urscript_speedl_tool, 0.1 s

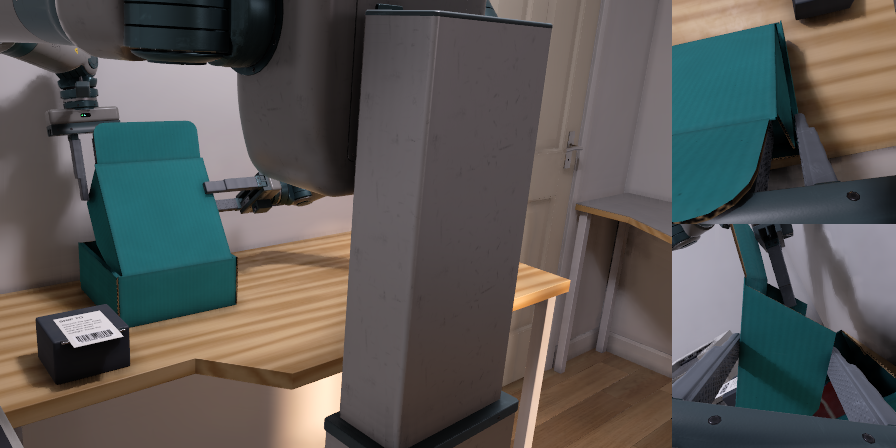R -271 345 1355, -80 -1 -60, -48 61 63, 95. L -460 320 1248, 16 98 -15, -82 5 -57, 26. Base. Camera 547, 2 27 96, 100 -6 0

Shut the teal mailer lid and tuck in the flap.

speedl(in_tool([0.000, 0.000, 0.000, 0.00, 0.00, 0.00]), a=5) # right
rq_move(71) # right
speedl(in_tool([0.019, -0.006, -0.136, 0.00, 0.00, 0.00]), a=5) # left
rq_move(204) # left
set_base([0.000, 0.000, 0.00])
